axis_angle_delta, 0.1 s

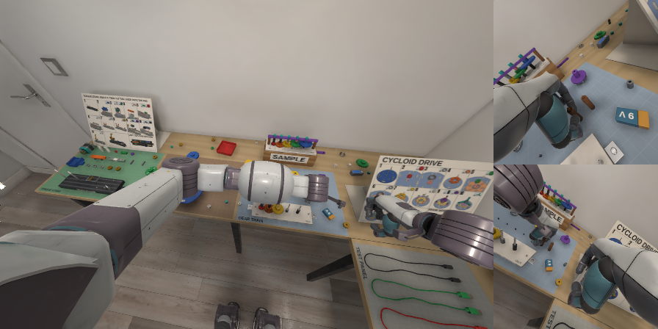R 401 -381 148, -1 0 -100, 100 0 -1, 10, tips 24 37 133, 26 80 135, 9 54 93. L 555 -218 21, 0 1 -100, -97 25 0, 1, tips 24 -41 133, 27 -71 135, 9 -54 79. Base. Head 9 50. Camera 123 11 711, 64 10 -76, 15 -99 0

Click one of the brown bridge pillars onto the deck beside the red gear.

right position: 0.0 0.0 0.0; gripper: 1.0; thumb: 0.0 0.0 0.0; index: -0.1 0.0 0.0; middle: 0.0 0.0 0.0
left position: 0.0 0.0 0.5; gripper: 0.0; thumb: 0.1 -0.4 -0.2; index: 0.1 0.4 -0.2; middle: 0.0 -0.2 0.0
base: 0.0 0.0 0.0
